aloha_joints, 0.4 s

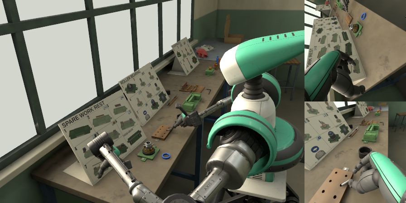R joints 38 63 -64 133 0 -106 158, 439 -287 44, 68 -1 -74, 7 -99 8, 8, tips 15 30 125, 16 63 126, 6 44 75, -10 41 66, -22 39 59. L joints 53 74 -41 107 103 -66 -73, 496 283 147, 42 6 -91, -2 100 6, 39, tips 15 -10 125, 15 -83 126, 6 -44 74, -10 -40 66, -22 -39 59. Torso joints 274. Base. Camera -14 896 782, 40 -81 -42, -90 -43 -3
[0.917, 1.289, -0.708, 1.864, 1.795, -1.147, -1.280, 0.40, 0.015, -0.010, 0.125, 0.015, -0.083, 0.126, 0.006, -0.044, 0.074, -0.010, -0.040, 0.066, -0.022, -0.039, 0.059, 0.656, 1.096, -1.121, 2.320, -0.007, -1.851, 2.762, 0.08, 0.015, 0.030, 0.125, 0.016, 0.063, 0.126, 0.006, 0.044, 0.075, -0.010, 0.041, 0.066, -0.022, 0.039, 0.059, 0.274, 0.000, 0.000, 0.000]

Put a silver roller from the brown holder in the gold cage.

[0.916, 1.289, -0.709, 1.863, 1.795, -1.147, -1.281, 0.40, 0.015, -0.010, 0.125, 0.015, -0.084, 0.126, 0.006, -0.044, 0.074, -0.010, -0.040, 0.066, -0.021, -0.040, 0.059, 0.721, 1.154, -1.103, 2.332, 0.126, -1.744, 2.480, 0.09, 0.015, 0.030, 0.124, 0.015, 0.063, 0.126, 0.006, 0.044, 0.075, -0.010, 0.041, 0.065, -0.021, 0.039, 0.059, 0.274, 0.000, 0.000, 0.000]
